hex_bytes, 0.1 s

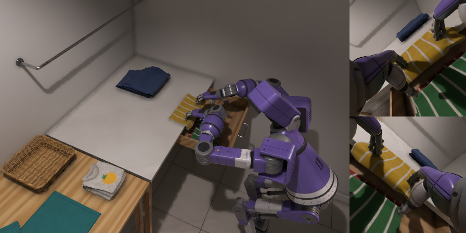R 262 1206 1382, -20 98 10, -93 -22 29, 85, tips 15 -2 125, 21 97 125, 4 97 125, -12 96 121. L 191 1206 1231, -20 97 9, 81 22 -54, 81, tips 15 -1 125, 21 -97 126, 4 -96 125, -13 -94 122. Base. Camera 2032, 4 69 72, 100 -5 0

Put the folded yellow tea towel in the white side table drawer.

80380281078A7F58012718008008008008008008008008008008008007FD7FF81786C7F77FE2AD800800800800800800800800800800800800800800800
